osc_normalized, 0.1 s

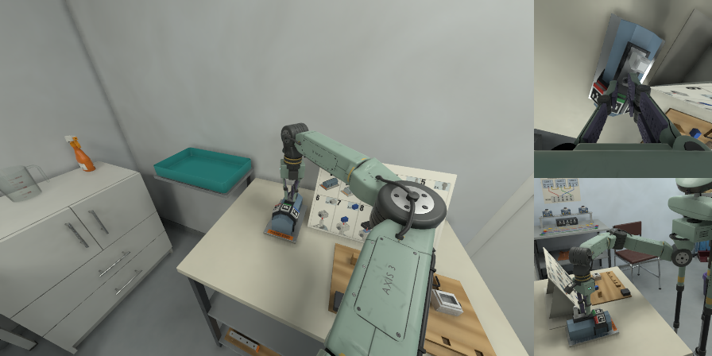R 797 155 926, 0 0 -100, 37 -93 0, 15. Base. Camera 239 33 1360, 79 31 -53, 37 -93 0

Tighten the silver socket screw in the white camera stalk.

[0.002, -0.001, 0.003, -0.001, 0.002, 0.350, 0.75, 0.000, 0.000, 0.000]
